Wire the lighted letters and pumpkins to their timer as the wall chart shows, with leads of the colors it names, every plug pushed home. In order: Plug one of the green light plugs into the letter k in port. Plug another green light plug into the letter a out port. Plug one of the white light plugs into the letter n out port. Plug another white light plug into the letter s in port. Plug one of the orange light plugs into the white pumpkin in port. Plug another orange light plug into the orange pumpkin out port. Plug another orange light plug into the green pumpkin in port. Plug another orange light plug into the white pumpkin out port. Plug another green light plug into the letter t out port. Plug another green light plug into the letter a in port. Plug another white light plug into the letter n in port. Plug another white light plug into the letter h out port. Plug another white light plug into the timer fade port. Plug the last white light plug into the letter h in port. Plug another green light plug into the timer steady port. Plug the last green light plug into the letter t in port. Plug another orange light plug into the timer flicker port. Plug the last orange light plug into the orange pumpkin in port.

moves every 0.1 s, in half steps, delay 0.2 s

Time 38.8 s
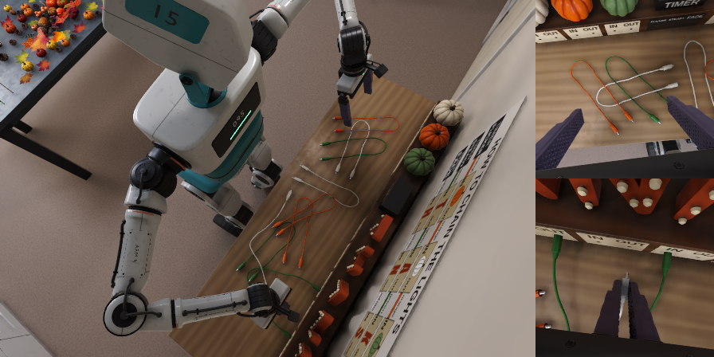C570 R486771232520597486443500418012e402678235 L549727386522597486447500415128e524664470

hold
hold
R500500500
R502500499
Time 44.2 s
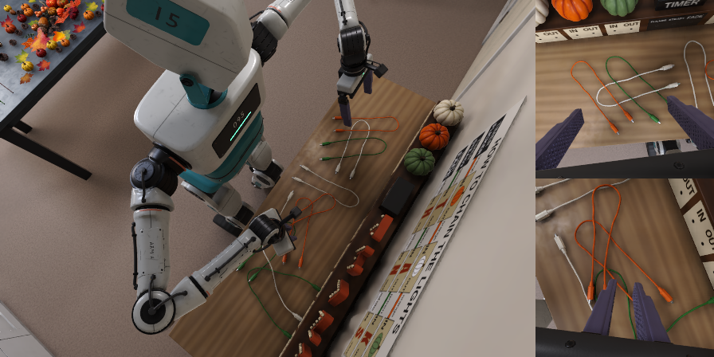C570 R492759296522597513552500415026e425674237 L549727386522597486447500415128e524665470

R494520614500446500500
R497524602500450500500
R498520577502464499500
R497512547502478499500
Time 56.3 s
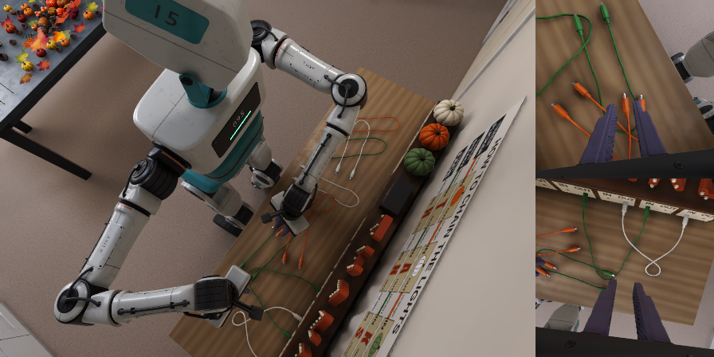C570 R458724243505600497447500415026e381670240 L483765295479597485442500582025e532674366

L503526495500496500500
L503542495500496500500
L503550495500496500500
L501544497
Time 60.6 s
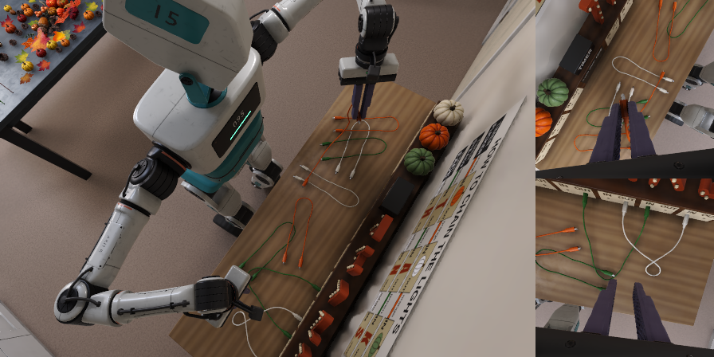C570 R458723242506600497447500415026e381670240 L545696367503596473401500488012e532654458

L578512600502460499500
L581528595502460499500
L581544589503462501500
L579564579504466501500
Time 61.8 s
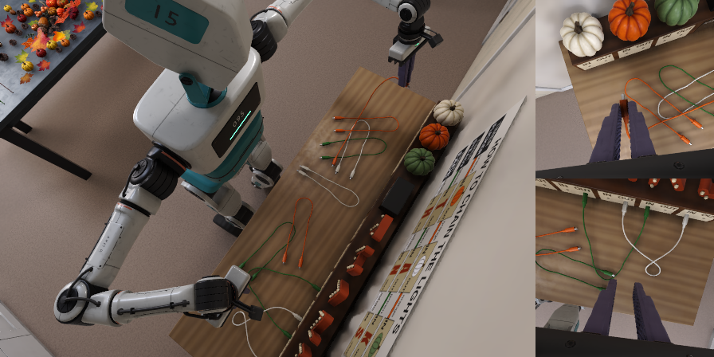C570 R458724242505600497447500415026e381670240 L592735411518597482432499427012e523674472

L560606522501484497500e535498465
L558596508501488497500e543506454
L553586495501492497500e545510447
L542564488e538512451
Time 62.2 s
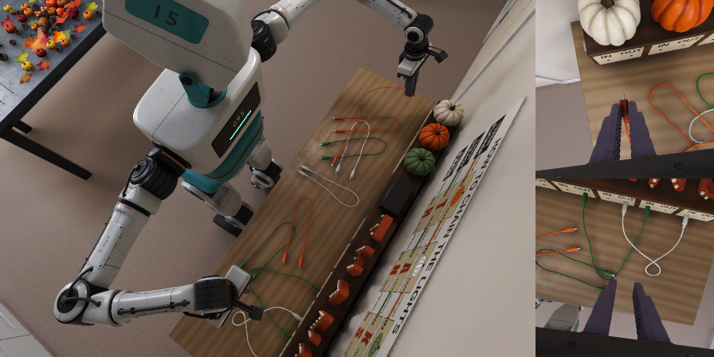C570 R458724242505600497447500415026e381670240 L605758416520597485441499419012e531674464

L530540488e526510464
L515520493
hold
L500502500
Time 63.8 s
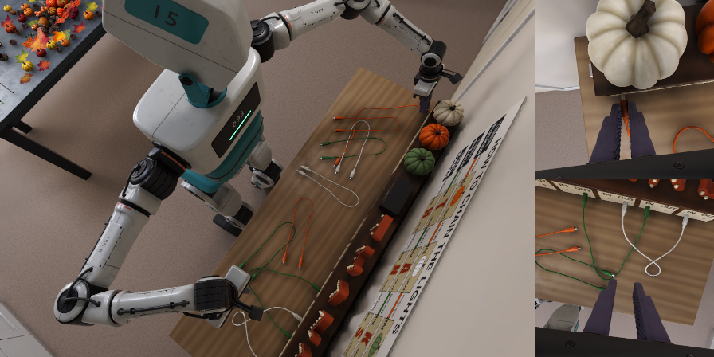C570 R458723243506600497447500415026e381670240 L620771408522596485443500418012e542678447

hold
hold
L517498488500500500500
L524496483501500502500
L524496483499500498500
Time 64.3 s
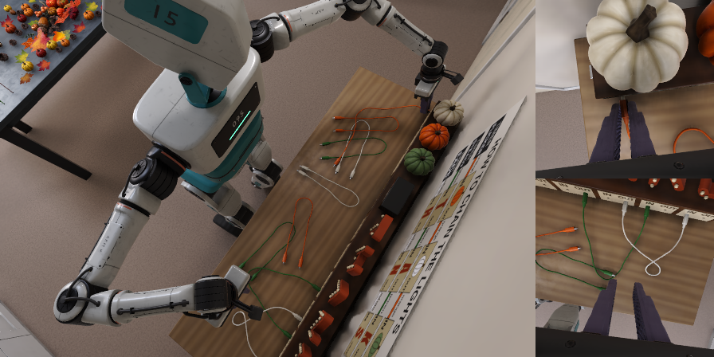C570 R458723243506600497447500415026e381670240 L621771408522596485443500418012e542678447

L520498485495500491500
L517500488493500485500
L517500488491500486500
L517502488492500488500
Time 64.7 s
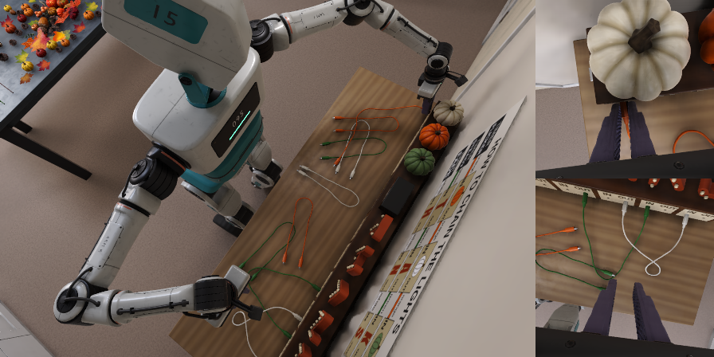C570 R458723243506600497447500415026e381670240 L622771407521597485443500418012e543679445

L515502489492500490500
L507500496499500496500
L498500501503500503500
L496500501504500505500
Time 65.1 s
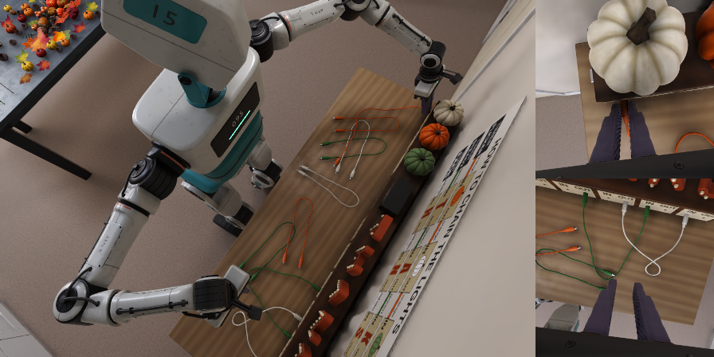C570 R458723243506600497447500415026e381670240 L622772407525595482443500418012e542679448

Le503492495
hold
L496500501
L498500501501500502514
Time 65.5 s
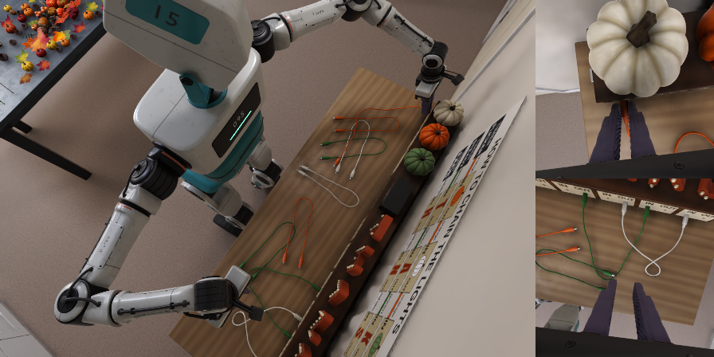C570 R458724242505600497447500415026e381670240 L622771407523596484443500418012e543678447

hold
hold
hold
hold
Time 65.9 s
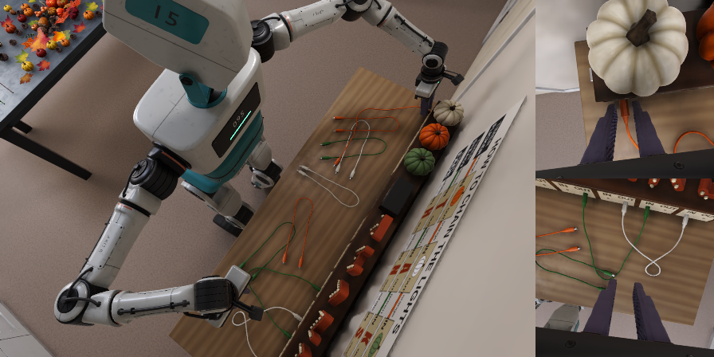C570 R458724242505600497447500415026e381670240 L621772407523596484443500418026e543678446

hold
L495484504
L489466504500502500500
L472454497500510500500
L453450484500520500500e477472539
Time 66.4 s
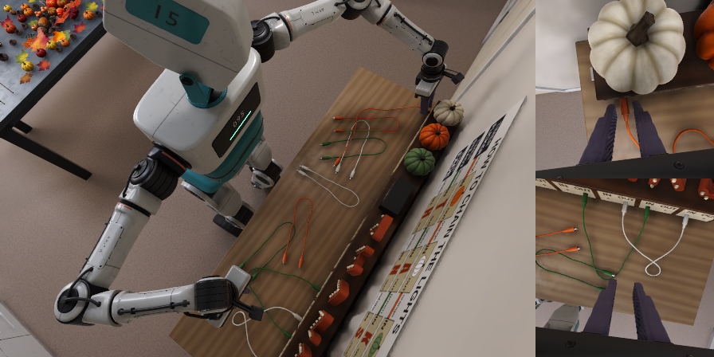C570 R458724242505600497447500415026e381670240 L621769408523596484443500418026e542678447

L432462468500534500500
L414478451500546500500
R500500500 L404490442501554502500
L402494440501556502500
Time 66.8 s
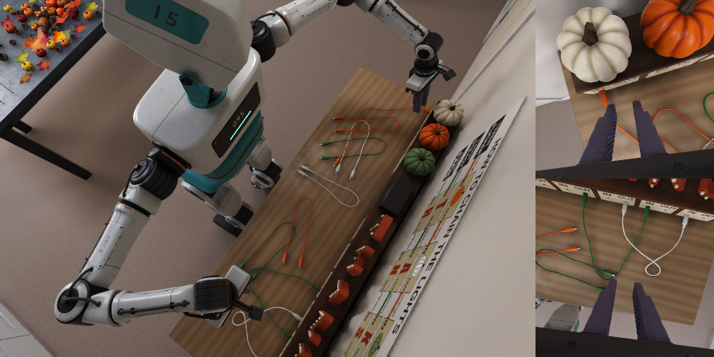C570 R458724242505600497447500415026e381670240 L609760403520596480428501431026e537673456

L402498440501556502500e488496515
L401498438501556502500e496496506
L401500438501556502500e501494497
L402502440501554502500
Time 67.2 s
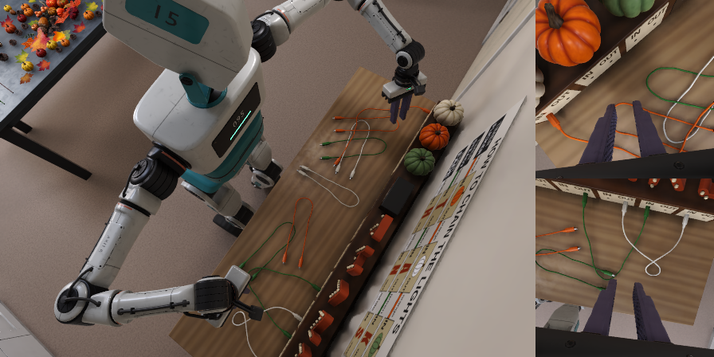C570 R458723242505600497447500415026e381670240 L584759389509596474404501472026e533672462

L402502440501554502500
L399504439501556502500
L401508438501556502500
L402514440501554502500
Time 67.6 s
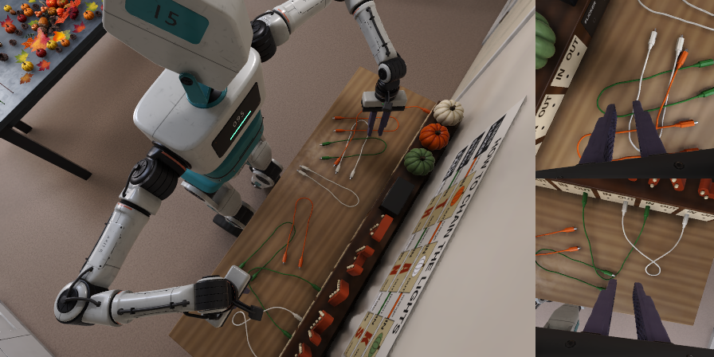C570 R458724243505600497447500415026e381670240 L565759377499597474400501508026e534672460

L407520445499552503500e528494452
L417522448498548501500
L439518462500534500500
L461512477500520500500
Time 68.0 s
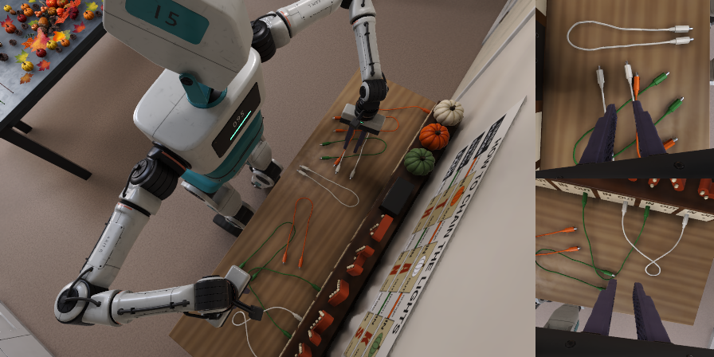C570 R458724242505600497447500415026e381670240 L542763364487597477414501551026e541671448

L482504489498510501500
hold
hold
hold
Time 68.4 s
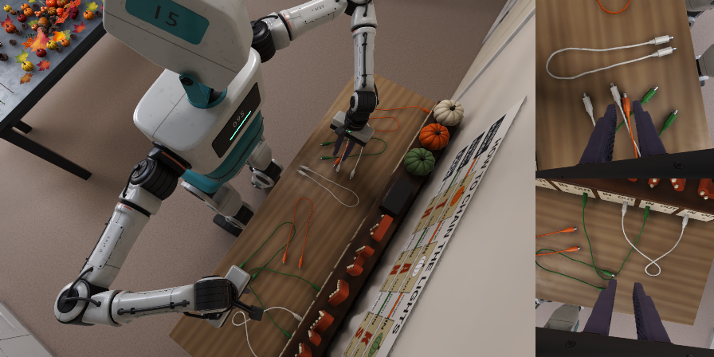C570 R458724243505600497447500415026e381670240 L537764361485597479419501559026e543671445

L490508491501498502494
L477518480
L464532470502498499500
L459542465502498499500
L471546476500498500500e514514459
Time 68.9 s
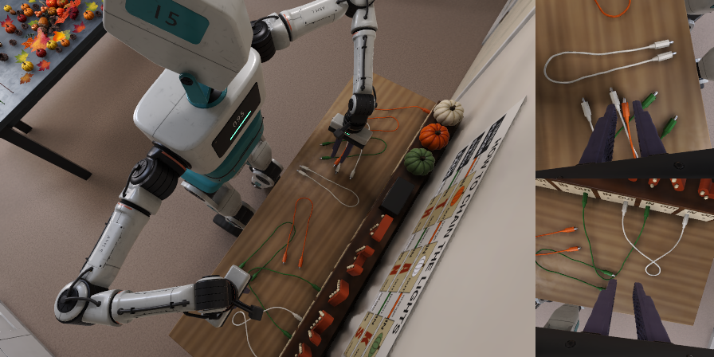C570 R458724243505600497447500415026e381670240 L534766358484596479419500558026e544672442

L491544492
L509528495
L520512496
L523504505
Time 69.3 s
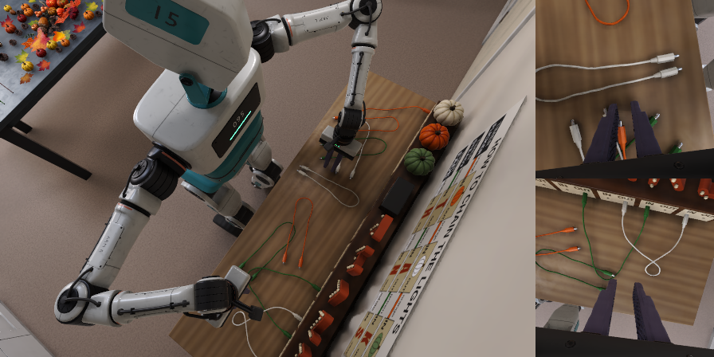C570 R458724242505600497447500415026e381670240 L528777354485597480418499557020e547676433

L522502520
L520500529
L518500530
L517500526
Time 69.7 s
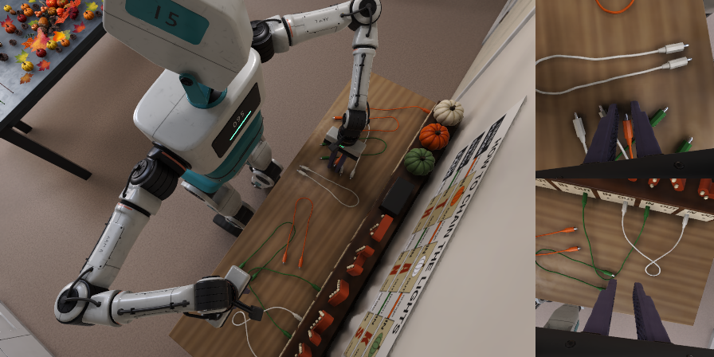C570 R458724242505600497447500415026e381670240 L533778355485597479418499557020e547676435

L516500522
L509500514
hold
hold
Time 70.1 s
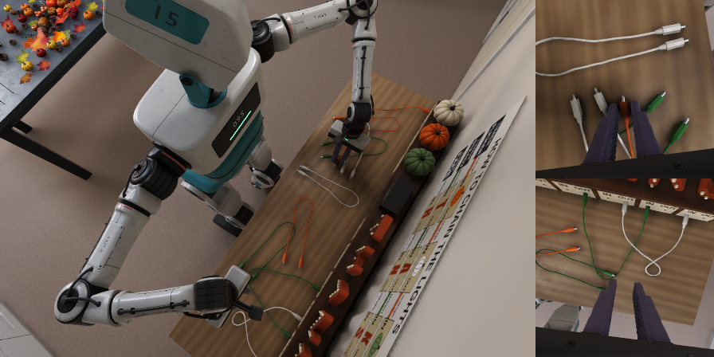C570 R458724242505600497447500415026e381670240 L537778361485597479418500557020e545677441

hold
hold
hold
L500500500500500500480
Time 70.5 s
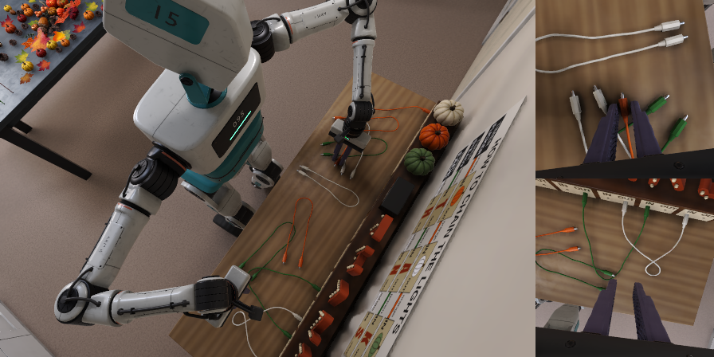C570 R458724242505600497447500415026e381670240 L537778361485597479418500557020e545677441

hold
hold
hold
hold
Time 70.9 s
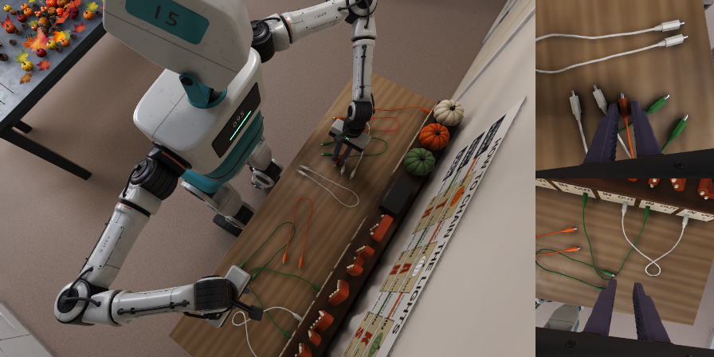C570 R458724242505600497447500415026e381670240 L537778361485597479418500557020e545677441

hold
hold
hold
hold
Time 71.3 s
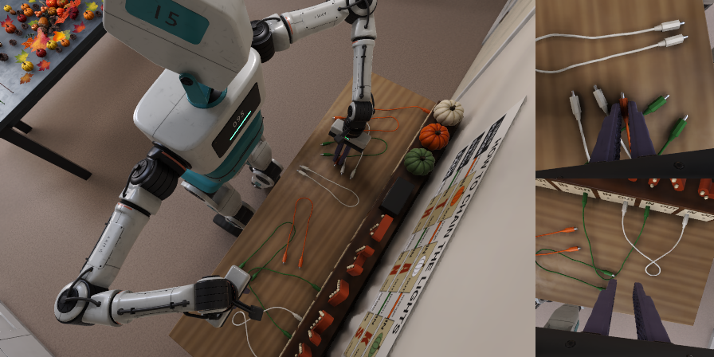C570 R458724242505600497447500415026e381670240 L537778361485597479418500557011e545677441

hold
L500482500
L502458499500498500500e495480510
L510424505500490500500e487464525
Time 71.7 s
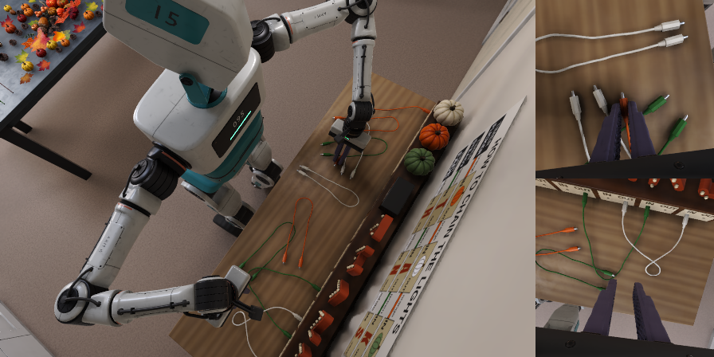C570 R458724242505600497447500415026e381670240 L537776361485597479418500557011e544676442

L518398511500482500500e479460539
L526382514500476500500e474460542
L531378517501470502500
L539382523501460502500
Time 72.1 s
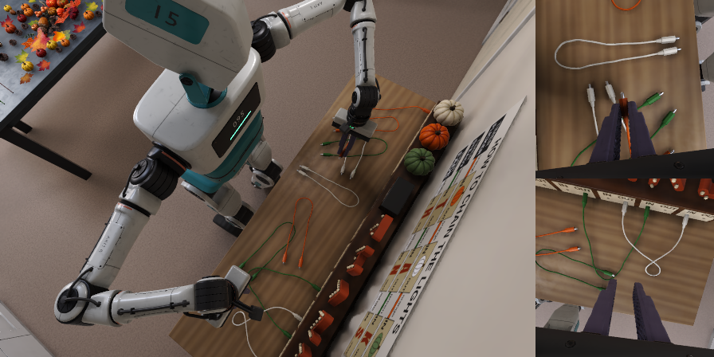C570 R458724242505600497447500415026e381670240 L540759363488597477413500549011e542670447

L549394528503452501500
L560420533503442501500
L568446538501434502500
L573472541500428500500e481500525
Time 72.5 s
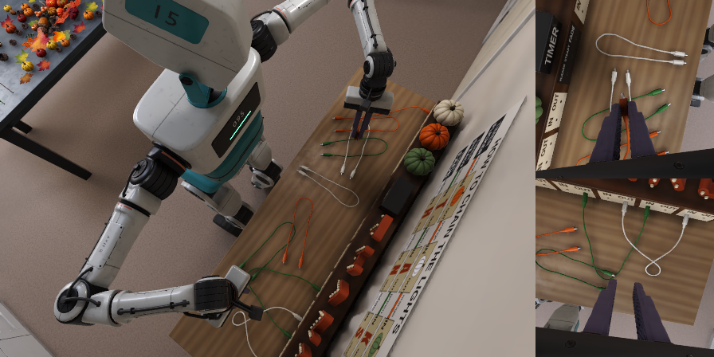C570 R458724242505600497447500415026e381670240 L551733369496597475401500513012e534664459

L573492541502428499500e487498517
L573516541502428499500e492502509
L570538540502430499500
L563566536499436498500
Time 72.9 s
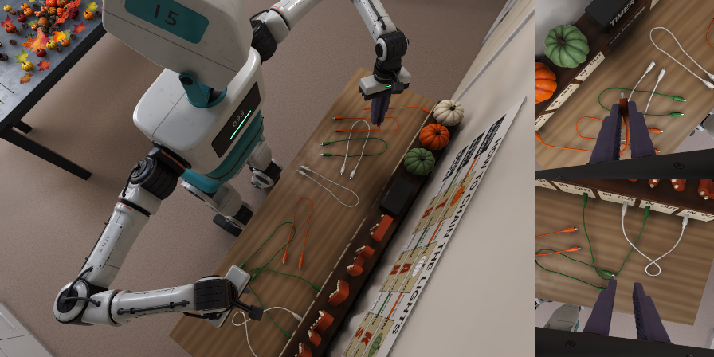C570 R458724242505600497447500415026e381670240 L567731378510597477409499459012e531665463

L555592532499446498500
L546610525500458500500
L541616514502468499500
L542608499501478497500
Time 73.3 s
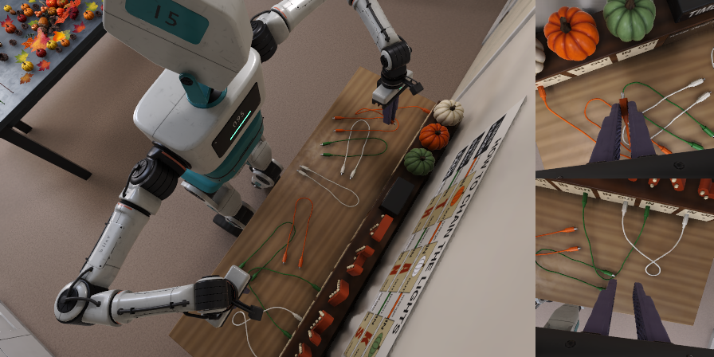C570 R458724243505600497447500415026e381670240 L580749384518597483433499425012e533669461

L542592488499486498500
L535566484
L524542483499498498500
L513518489
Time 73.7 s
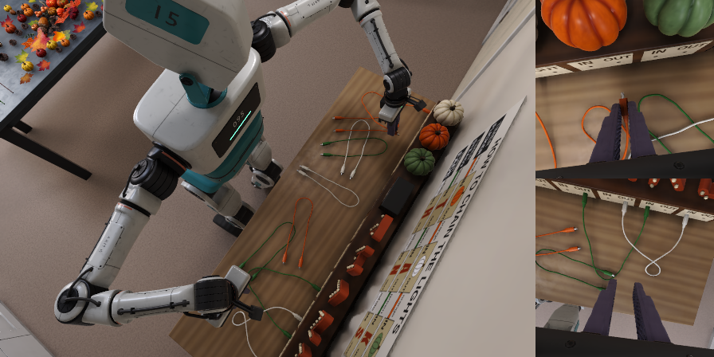C570 R458724242505600497447500415026e381670240 L587768384520597486443500418012e539672454

L504504494
hold
hold
L511500490
L525500481498502501500
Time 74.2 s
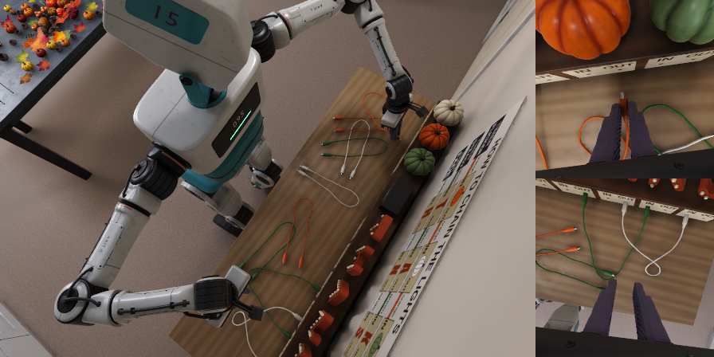C570 R458724243505600497447500415026e381670240 L590772382521597486443500418012e541674449

L530500477
L529500480
L525500481
L520500485
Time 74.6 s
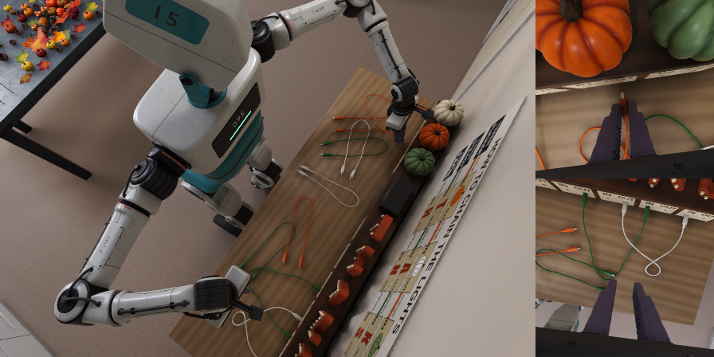C570 R458724242505600497447500415026e381670240 L595772378520597485443499418012e544675444

hold
L508500493
hold
hold
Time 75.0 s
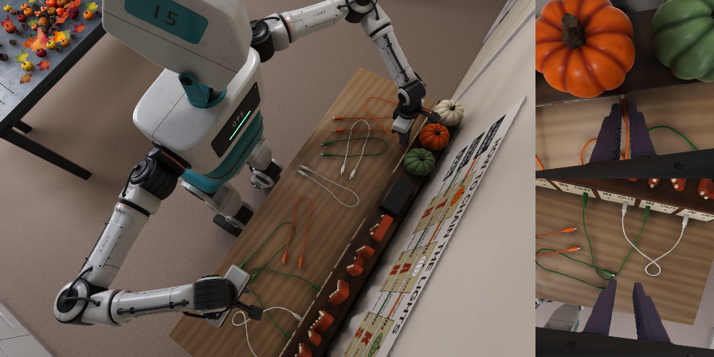C570 R458723243506600497447500415026e381670240 L598772376520597486443500418012e545675441

L515496489500500500500
L523494482501500502500
L523496482
L518498485496500493500
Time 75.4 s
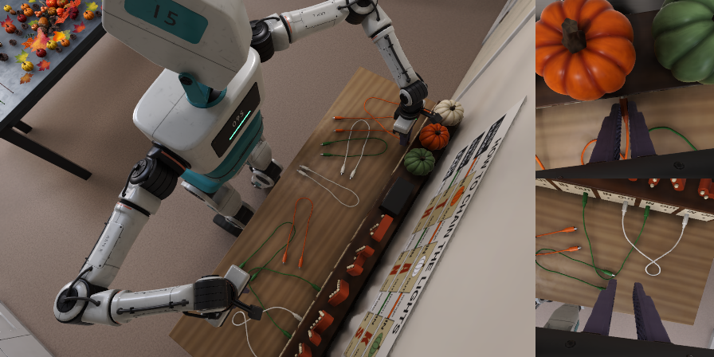C570 R458723243506600497447500415026e381670240 L599772375518598487443500418012e546676438

L517500488492500488500
L517500488489500487500
L517502488489500487500
L515502489
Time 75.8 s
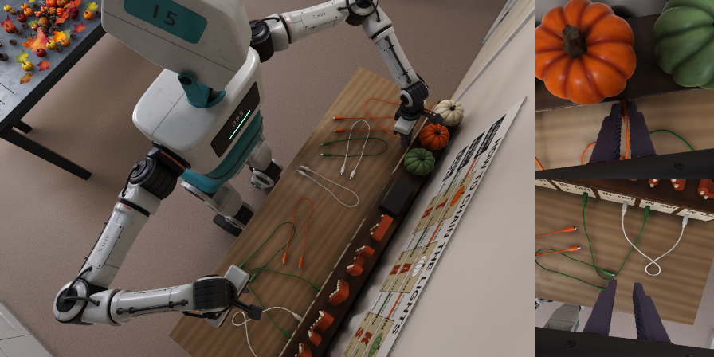C570 R458723243506600497447500415026e381670240 L599772375521597485443500418012e545676440

L507500496499502498500
L498500501504502505500
L496500501
L496500501501500502500
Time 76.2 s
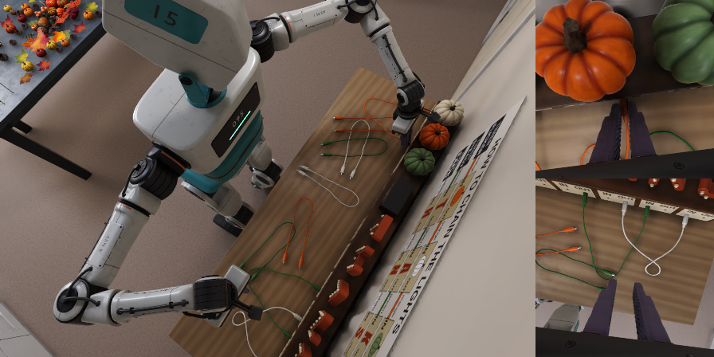C570 R458724243505600497447500415026e381670240 L599772375522596484443500418012e545676442

hold
hold
L496500501500500500514
hold
hold
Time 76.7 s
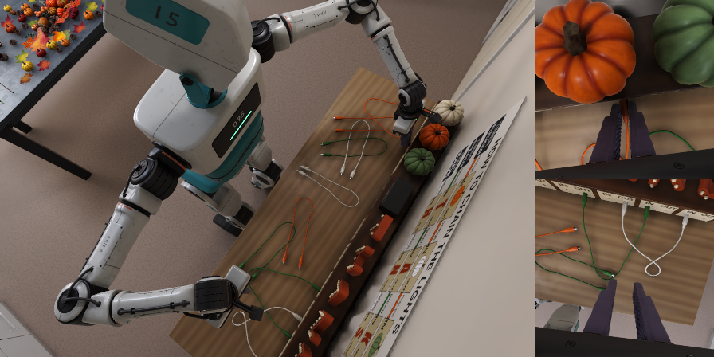C570 R458724242505600497447500415026e381670240 L599772375521597485443500418012e545676441

hold
L500500500
hold
hold
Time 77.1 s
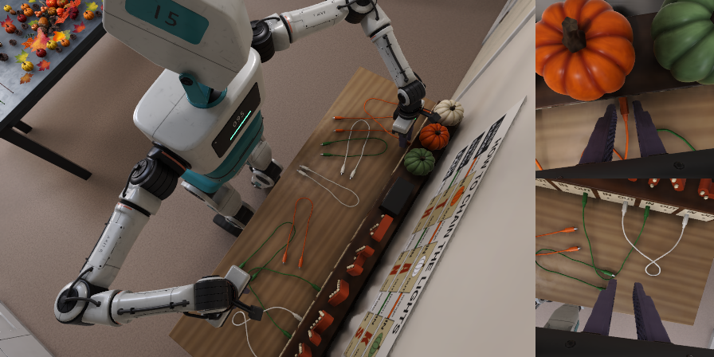C570 R458724242505600497447500415026e381670240 L598772375521597485443500418026e545676442

hold
hold
L497482503
L489464504e494476513
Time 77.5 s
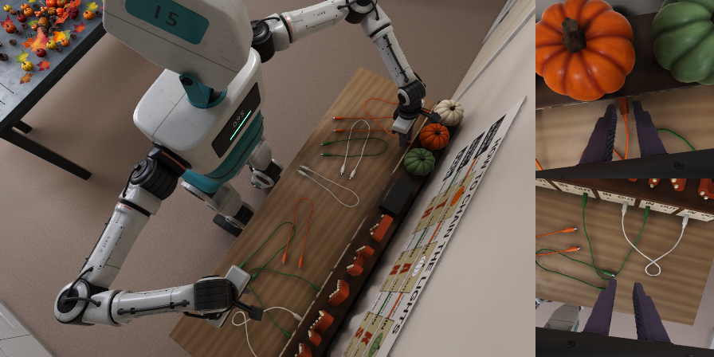C570 R458724242505600497447500415026e381670240 L598772375521597485443500418026e545676441

L473450490500506500500e492474515
L454448471501512502500e493476511
L435458446501520502500
L419472424500526500500
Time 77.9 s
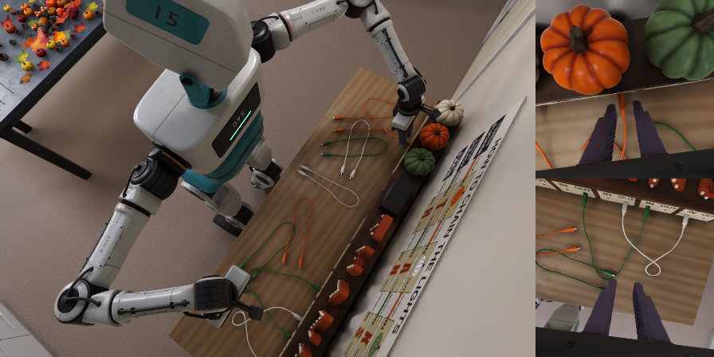C570 R458723242505600497447500415026e381670240 L594764374521597484440500420026e543671445

L413480411500530500500
L411484410501532502500e516482453
L409486411501532502500
L409484411500530500500
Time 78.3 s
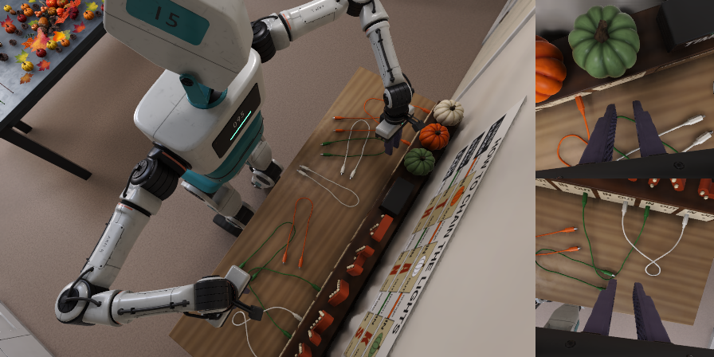C570 R458723242505600497447500415026e381670240 L576757358517597481425500433026e545668437

L409486411500530500500
L411484410498532501500e510484423
L411484412499530503500
L421484421501528502500
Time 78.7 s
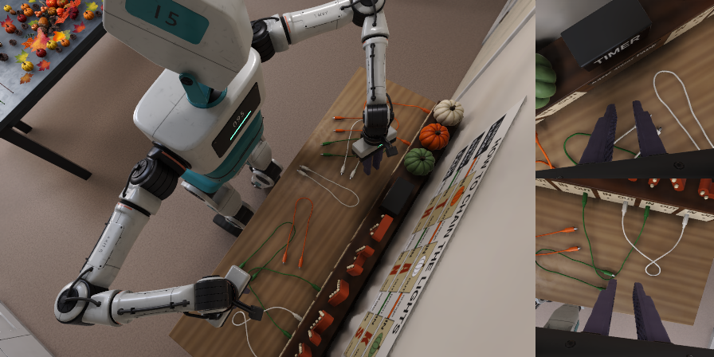C570 R458724243505600497447500415026e381670240 L556754338512597478412500453026e548664422

L440490442500520500500
L462494462498512501500
L482496483
L496498495498502501500
